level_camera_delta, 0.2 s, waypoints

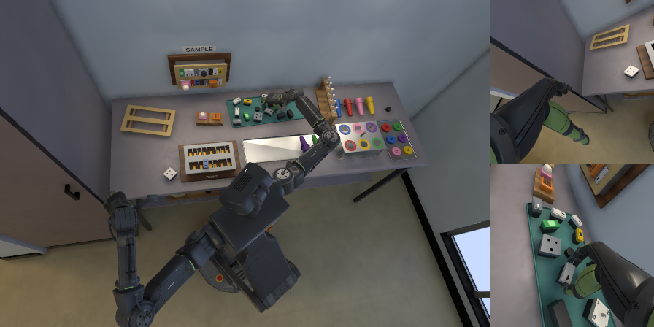R 286 1332 972, 1 100 1, -88 0 47, 42, tips 15 17 124, 24 74 126, 6 74 126, -10 40 66, -22 39 60. L -316 1071 301, 0 100 0, 63 0 -77, 96, tips 15 12 123, 21 -106 124, 4 -106 125, -13 -107 122, -28 -104 102. Base. Camera 1377, 10 90 42, 99 -11 0

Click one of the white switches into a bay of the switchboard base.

R500500500500500499485t502516496i500493498m500493497r500499499l500500500 L500500500 B500500500
